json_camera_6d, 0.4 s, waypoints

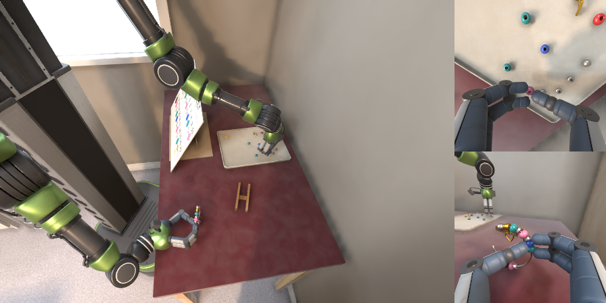R -94 233 672, 96 -21 19, 28 63 -72, 5, tips 0 -11 128, 12 11 130, -12 11 131. L 180 -2 918, -5 65 75, 74 -48 47, 2, tips 0 10 129, 12 -12 131, -12 -7 130. Base. Camera 732, 2 -64 -77
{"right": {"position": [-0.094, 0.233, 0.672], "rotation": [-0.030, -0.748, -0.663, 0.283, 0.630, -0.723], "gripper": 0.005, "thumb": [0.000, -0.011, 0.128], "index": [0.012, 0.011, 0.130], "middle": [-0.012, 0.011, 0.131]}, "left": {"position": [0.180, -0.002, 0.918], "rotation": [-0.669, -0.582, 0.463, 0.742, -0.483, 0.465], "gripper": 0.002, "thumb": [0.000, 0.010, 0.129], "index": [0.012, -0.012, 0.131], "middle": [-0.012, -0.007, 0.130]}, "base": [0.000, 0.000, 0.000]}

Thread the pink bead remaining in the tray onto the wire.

{"right": {"position": [-0.094, 0.233, 0.672], "rotation": [-0.030, -0.748, -0.663, 0.284, 0.629, -0.723], "gripper": 0.000, "thumb": [0.000, -0.008, 0.127], "index": [0.012, 0.005, 0.127], "middle": [-0.012, 0.007, 0.129]}, "left": {"position": [0.176, -0.003, 0.908], "rotation": [-0.628, -0.617, 0.474, 0.775, -0.441, 0.453], "gripper": 0.000, "thumb": [0.000, 0.009, 0.128], "index": [0.012, -0.007, 0.128], "middle": [-0.012, -0.007, 0.130]}, "base": [0.000, 0.000, 0.000]}
